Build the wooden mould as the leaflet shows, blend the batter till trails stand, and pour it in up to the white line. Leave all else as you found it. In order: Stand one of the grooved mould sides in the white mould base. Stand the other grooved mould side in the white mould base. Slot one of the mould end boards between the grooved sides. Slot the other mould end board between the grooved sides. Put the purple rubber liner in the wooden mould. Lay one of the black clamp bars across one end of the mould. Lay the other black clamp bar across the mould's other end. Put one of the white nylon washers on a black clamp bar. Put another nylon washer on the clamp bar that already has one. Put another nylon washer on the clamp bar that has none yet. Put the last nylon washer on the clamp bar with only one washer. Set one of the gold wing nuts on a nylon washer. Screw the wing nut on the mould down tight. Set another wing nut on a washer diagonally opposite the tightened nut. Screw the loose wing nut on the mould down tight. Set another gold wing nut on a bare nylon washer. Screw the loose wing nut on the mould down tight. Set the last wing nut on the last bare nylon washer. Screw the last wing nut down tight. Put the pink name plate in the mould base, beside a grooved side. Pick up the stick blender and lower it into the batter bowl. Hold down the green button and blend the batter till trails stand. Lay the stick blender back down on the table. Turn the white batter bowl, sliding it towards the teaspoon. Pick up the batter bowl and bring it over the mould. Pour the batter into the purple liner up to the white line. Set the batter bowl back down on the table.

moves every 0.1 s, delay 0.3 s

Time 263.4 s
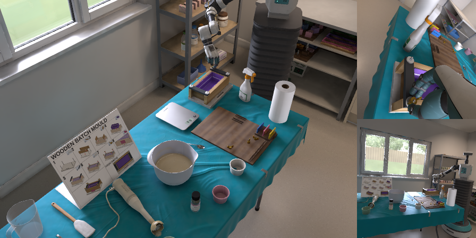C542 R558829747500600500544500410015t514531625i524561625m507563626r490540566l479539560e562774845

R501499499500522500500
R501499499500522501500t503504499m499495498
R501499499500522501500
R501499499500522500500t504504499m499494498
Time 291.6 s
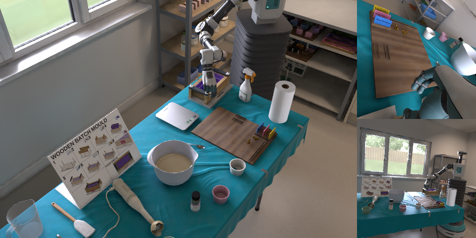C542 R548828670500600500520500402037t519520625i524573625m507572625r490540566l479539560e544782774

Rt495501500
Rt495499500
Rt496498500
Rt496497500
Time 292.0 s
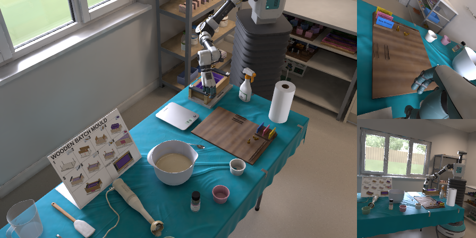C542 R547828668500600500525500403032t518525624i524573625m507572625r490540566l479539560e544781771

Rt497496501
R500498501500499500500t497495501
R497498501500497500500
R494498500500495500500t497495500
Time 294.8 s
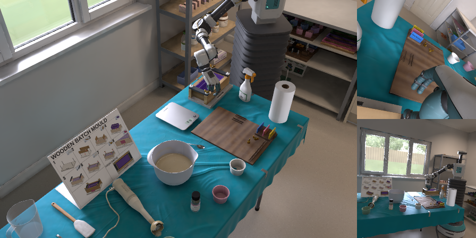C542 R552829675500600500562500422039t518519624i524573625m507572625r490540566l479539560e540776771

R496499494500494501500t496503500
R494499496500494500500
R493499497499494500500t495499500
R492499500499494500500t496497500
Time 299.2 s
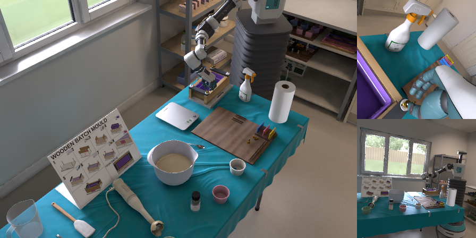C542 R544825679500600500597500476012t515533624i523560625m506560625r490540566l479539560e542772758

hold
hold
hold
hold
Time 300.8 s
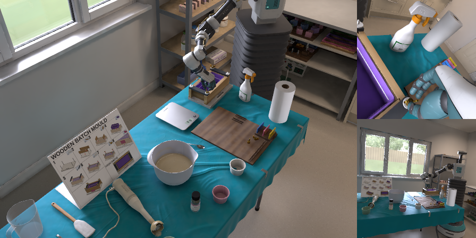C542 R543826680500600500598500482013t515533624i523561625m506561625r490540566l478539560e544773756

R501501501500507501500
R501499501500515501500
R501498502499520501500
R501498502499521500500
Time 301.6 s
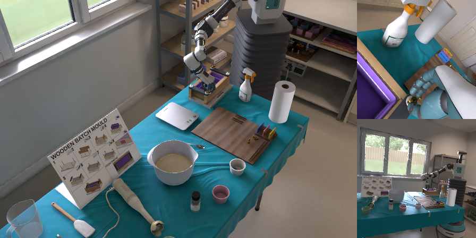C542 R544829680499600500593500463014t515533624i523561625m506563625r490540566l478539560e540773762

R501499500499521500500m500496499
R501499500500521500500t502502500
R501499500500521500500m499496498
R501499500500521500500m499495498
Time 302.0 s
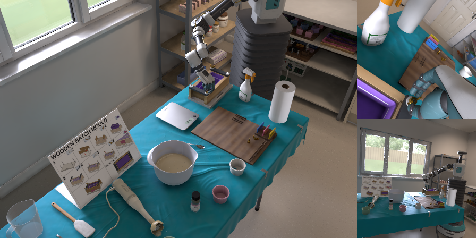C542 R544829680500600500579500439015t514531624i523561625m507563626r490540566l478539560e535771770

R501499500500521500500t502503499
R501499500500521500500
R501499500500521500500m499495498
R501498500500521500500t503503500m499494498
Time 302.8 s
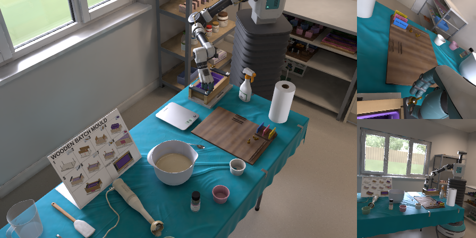C542 R544829679500600500535500406015t514531624i523561625m506562626r490540566l478539560e532769781

R500499500500521501500t504505498
R500499500500521500500m500493497
R500498500500521500500t505505499m500492497
R500498500500522500500t505506499
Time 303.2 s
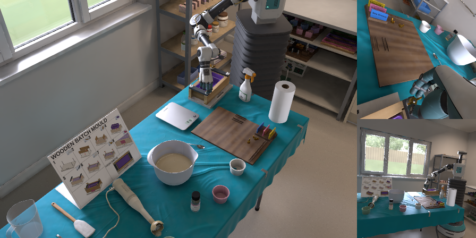C542 R545829679500600500508500400015t514531625i523561625m506562626r490540566l478539560e535774783

R500498500500522501500t505507499
R501499500500521501500t506507498m498491496
R501499500500521501500t506508498
R500499500500521500500t507508498
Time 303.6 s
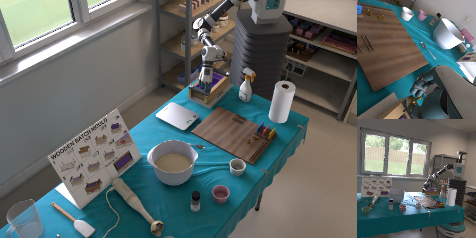C542 R544829679501600500480500402016t513531625i523561625m507563626r490540566l478539560e541781783

R500498500500522500500t507509498
R500498500500522500500t508509498m499490495
R500498500500521500500
R500499501500521501500t509510498m498489495
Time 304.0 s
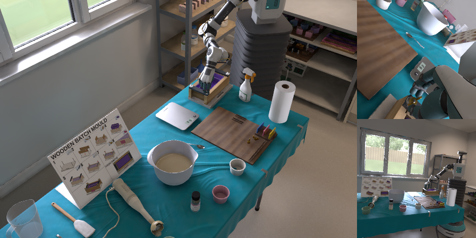C542 R544829678500600500454500411016t513531624i523561625m507563626r490540566l478539560e550789781

R500498501501521501500t510511498
R500498501501522500500t511511497
R499498501501522500500t512512497m499488495
R499498501500521501500
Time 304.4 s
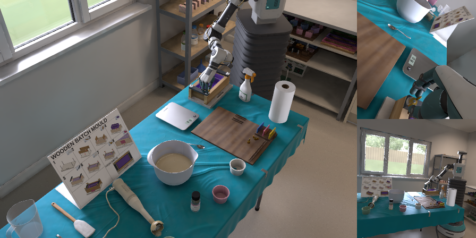C542 R544829678500600499431500427017t512530625i523561625m507563626r490540566l478539560e559794777

R500498501500514501500t512512497m499487495
Rt514513497
Rt515514496
Rt516515496m498486494
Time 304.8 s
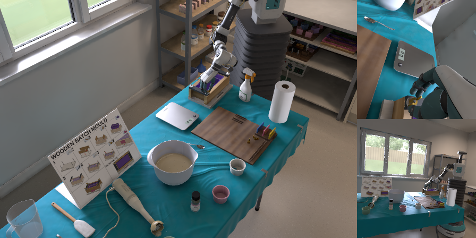C542 R544829678500600500414500449017t511530625i523561625m507563626r490540566l478539560e567797770

Rt517515496
Rt518516496m498485494
Rm498485493
R501499502500498500500t519517495
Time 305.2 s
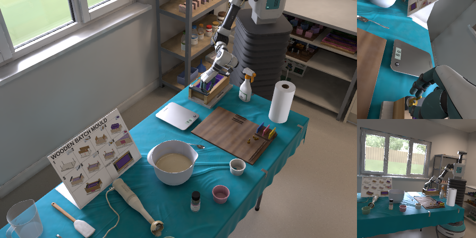C542 R544829678500600500412500453017t510530625i523561625m507563626r490540566l478539560e568797769

R501499502500491500500t518517495m498485493
R501499502500485500500t519518494
R501498502500482500500m499484492
R501498502500482500500
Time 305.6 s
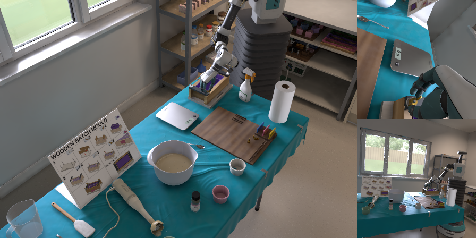C542 R544829678500600500412500452016t512530625i523561625m506563626r490540566l478539560e568797769

R502498501500482500500t515518493
R502498501500482500500t513517494
R502498500500482500500
R502497500499482500500t510509495i500505500m499492494
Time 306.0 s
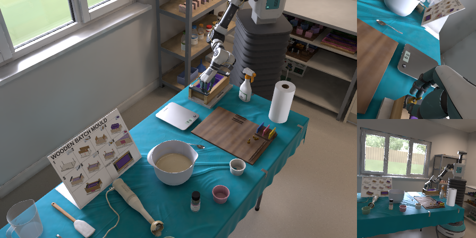C542 R544829678500600500426500433014t518532625i523561625m506561625r490540566l478539560e561795775

R503496500499482499500t508507496m500493495
R503495500499482499500t506506496m500495495
R503493500500482500500t503504498m500496497
R502494500500486500500t502503498m500499498
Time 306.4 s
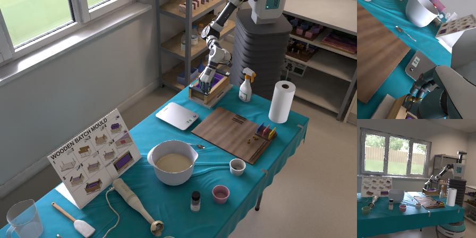C542 R544830679499600501446500416011t522535624i523562625m505560624r490540566l478539560e553791780

R501496500500493500500t500501499m500501500
R500498500500498500500t498499500m500503501
Rt497497502m501507504
Rt495496502m501507504
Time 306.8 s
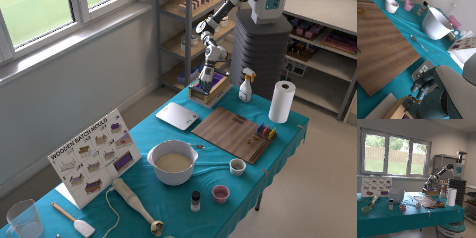C542 R544828679500600500467500406011t525535622i523566625m505557621r490540566l478539560e545785783

Rt492494502
Rt493495501
R501499500m500501500
hold
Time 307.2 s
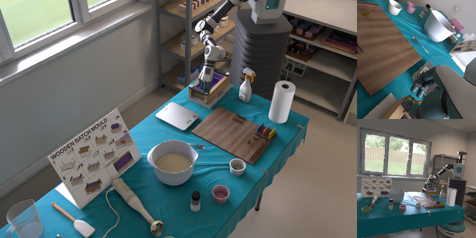C542 R544828679500600500469500405017t522533623i523566625m506564624r490540566l478539560e544784783

hold
hold
R501494500
R501488500t499497500i500503500m500502500
R501483500
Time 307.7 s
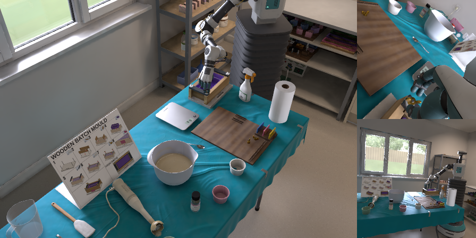C542 R544828679500600500469500405023t516528624i523566625m506566625r490540566l478539560e544784783

R501482500m500502500
R501487500t500499500
hold
hold
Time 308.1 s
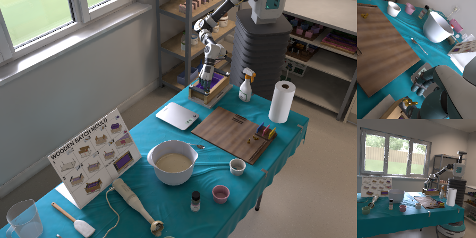C542 R544824679500600500468500405028t515526624i523569625m506568625r490540566l478539560e542782782

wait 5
B502500503
B509500512
B519500526
B529500539
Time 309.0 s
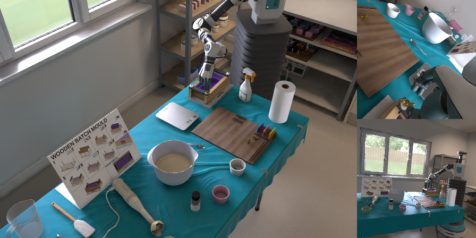C542 R544822679500600500469500405028t515525624i523569625m506569625r490540566l478539560e540780782

B538500551
B544500559
B547501563
B548501565
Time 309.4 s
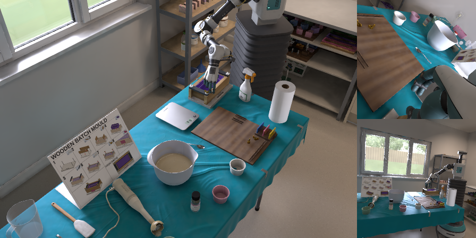C542 R553822667500600500475500403028t515525624i523569625m506569625r490540566l478539560e543781768

B547501565
B543501560
B537501551
R501498502 B530501540
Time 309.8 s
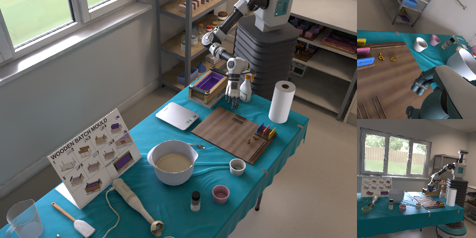C542 R583822632500600500492500400028t515525624i523569625m506569625r490540566l478539560e554780732

B521500528
B510500515
hold
hold
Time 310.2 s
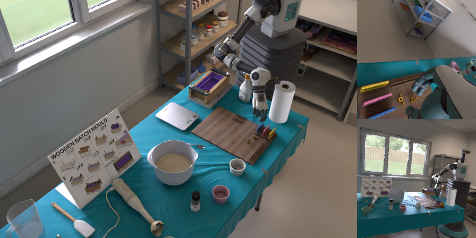C542 R610822610500600501506501400028t515525624i523569625m506569625r490540566l478539560e568780703

hold
hold
hold
hold
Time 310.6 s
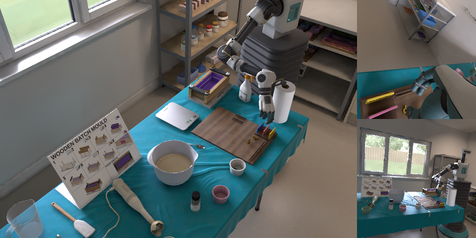C542 R618822606500600500510500401028t515525624i523569625m506569625r490540566l478539560e571779699

hold
hold
R498502500500497500500
R494506498500494500500
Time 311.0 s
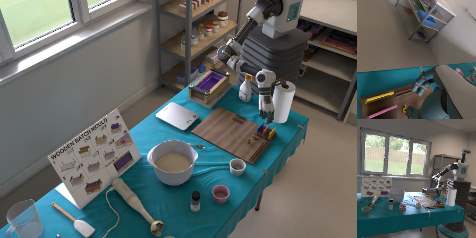C542 R618822606500600500510500401028t515525624i523569625m506569625r490540566l478539560e572780699

R487514494500489500500
R482520492500484500500
R478525490500480500500
R476526489499479500500
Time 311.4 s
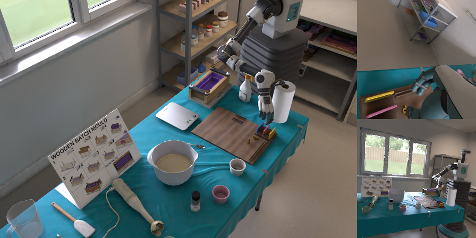C542 R617823606500600500514500401028t515525624i523569625m506569625r490540566l478539560e570779698

R476526489499479500500
R476526489500479500500
R477526490500479500500
R479525491500480500500
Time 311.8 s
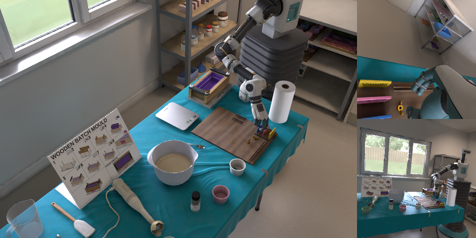C542 R609833602500600500537500407028t515525624i523569625m506569625r490540566l478539560e567774697

R485520494499485500500
R491513496499490500500
R496506499
R499501500500498500500
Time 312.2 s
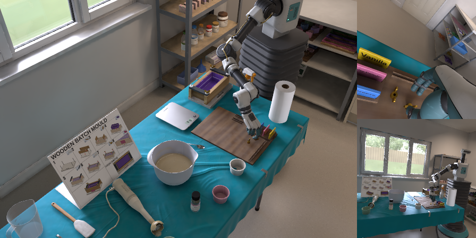C542 R599844597500600501561500421028t515525624i523569625m506569625r490540566l478539560e571775692

hold
hold
hold
R501501501
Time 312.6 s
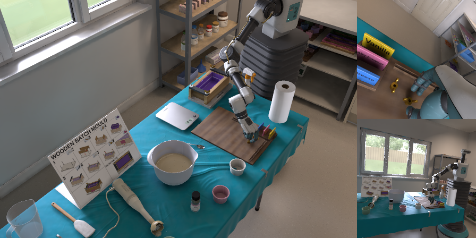C542 R596848596501600500568500427028t515525624i523569625m506569625r490540566l478539560e574776689

R500504501
R500509501
R500511501
R501510501
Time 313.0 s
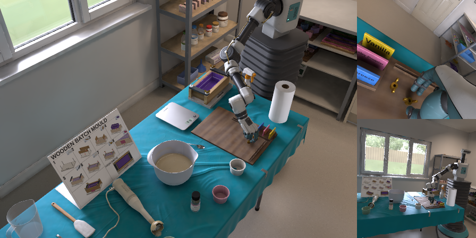C542 R596848596501600500568500427028t515525624i523569625m506569625r490540566l478539560e575776689

R501505501
hold
R501499501
hold
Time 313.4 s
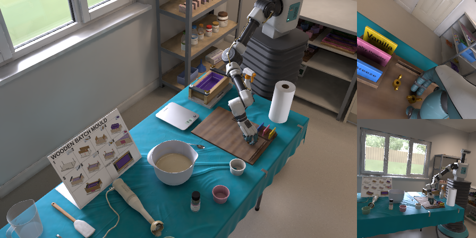C542 R596853596501600500568500427028t515525624i523569625m506569625r490540566l478539560e578778688

Rt500505500i500496500m500495500
hold
Ri500496500m500495500
Rt500504500i500496500m500495500
Rt500503500i500496500m500495500
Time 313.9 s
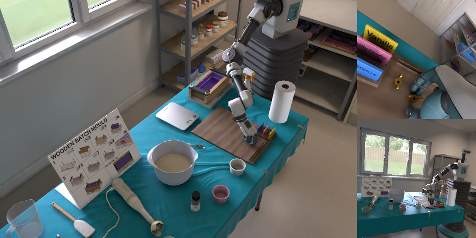C542 R596853596501600500568500427027t515526624i523568625m506568625r490540566l478539560e578778688

Rt500503500i500496500m500495500
Rt500504500i500496500m500495500
Rt500504500i500496500m500495500
Rt500499500i500496500m500499500
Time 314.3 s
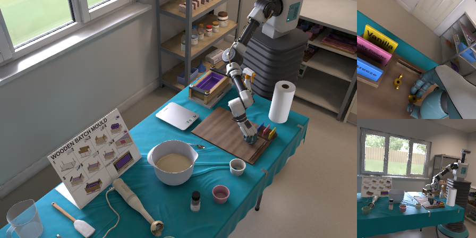C542 R596853596501600500568500427014t515532624i523562625m506560625r490540566l478539560e578778688

Ri500496500m500500499
Ri500495500
Rt500502500i500498500m500499500
Rt500507498i500499499m500497499r500500499
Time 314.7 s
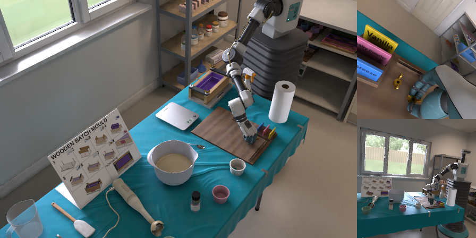C542 R596853596501600500568500427011t515532625i523558625m506557626r490540566l478539560e578778688

Rr500500497l501500497
hold
Ri499497499m500497499r500500497
Rt500506499m500496499r500500497l500501498
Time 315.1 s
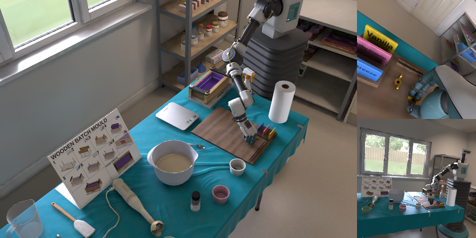C542 R596853596501600500568500427009t515532624i524556625m506557625r490540566l478539560e578778688

Rr500500497l500501498
Rt501507499l500501498
Rr500501498l500501498
R501496502
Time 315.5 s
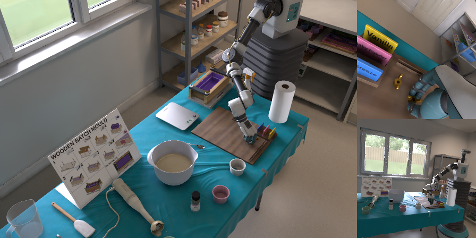C542 R596853596501600500568500427009t515533624i523556625m507557625r490540562l479540556e578778688

R501493501
R500489500501502501500
R499487499502505502500
R499487498503509504500
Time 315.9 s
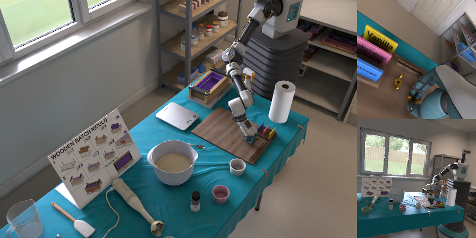C542 R596853596501600500568500427008t516533625i523556625m507557626r490541560l479541554e578778688

R498488497504513505500
R498490495506516505500
R498492495507517504500
R498492494507517504500
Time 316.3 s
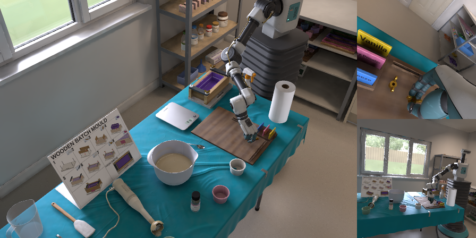C542 R595849595497600503562504421008t516533625i523556625m507557626r490541559l479541554e576777689

R497493495507516504500
R497493495507516504500
R498494496507514503500
R499494497505511503500
